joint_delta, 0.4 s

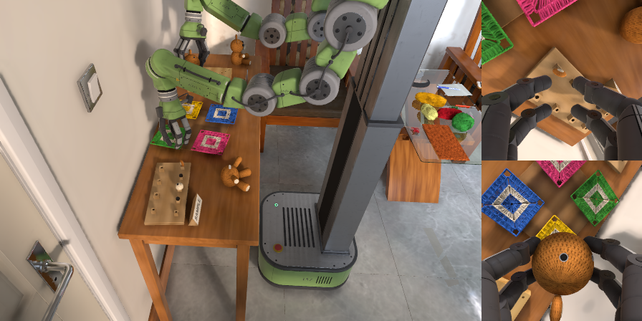R joints 8 -5 69 56 135 157 77, 530 -176 1009, 7 34 -94, 78 57 26, 43, tips 19 -29 145, 18 30 145, -18 31 145, -18 -30 145. L joints -13 14 38 53 104 151 85, 538 145 901, -12 25 -96, -74 62 25, 22, tips 18 19 147, 18 -19 147, -18 -19 147, -18 19 147. Torso joints 755. Base. Camera 301 984 1643, 2 -72 -70, -100 -5 2

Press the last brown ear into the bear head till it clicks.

R434601420437508472514485t498542480i502441464m502440456r502558457 L500535410572455550935501t500500500i500500500m500500500r500500500 T502 B500500500
